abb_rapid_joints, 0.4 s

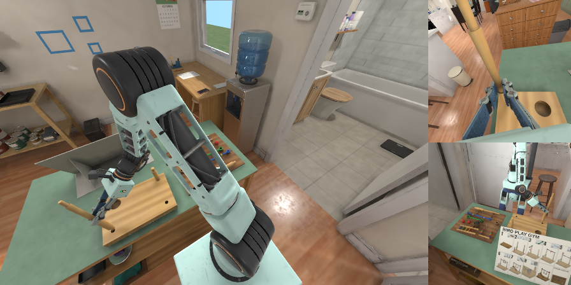R joints -20 36 4 117 75 53 -146, 361 380 188, -23 76 -61, 96 28 -1, 14. Torso joints 412. Base. Camera -9 95 751, 61 -36 -70, -50 -87 0
MoveAbsJ [-19.7,36.5,3.7,117.1,75.0,52.6,-145.8], vmax, fine, tool0;
g_MoveTo 14.4;
Set_torso [411.8];
Set_base [0.0,0.0,0.0];

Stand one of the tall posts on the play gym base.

MoveAbsJ [-18.9,38.3,4.5,116.9,76.8,52.9,-148.6], vmax, fine, tool0;
g_MoveTo 6.7;
Set_base [-0.1,0.1,0.0];
